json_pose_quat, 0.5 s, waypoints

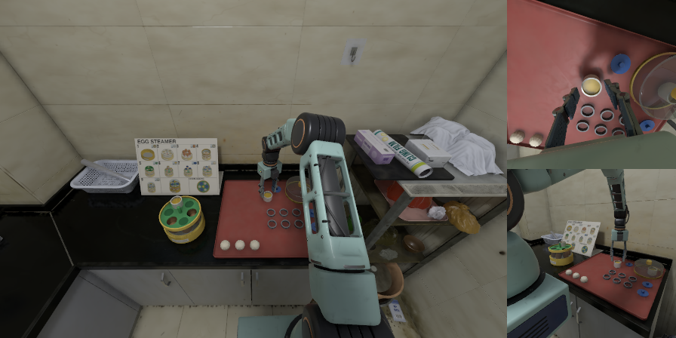R 633 45 69, -1 0 -100, 49 -87 0, 60. Base. Camera 4 133 763, 75 -2 -66, -2 -100 0
{"arm": {"position": [0.633, 0.045, 0.069], "rotation": [0.001, -0.968, -0.253, 0.005], "gripper": 0.060}, "base": [0.000, 0.000, 0.000]}

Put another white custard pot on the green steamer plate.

{"arm": {"position": [0.633, 0.045, 0.044]}}
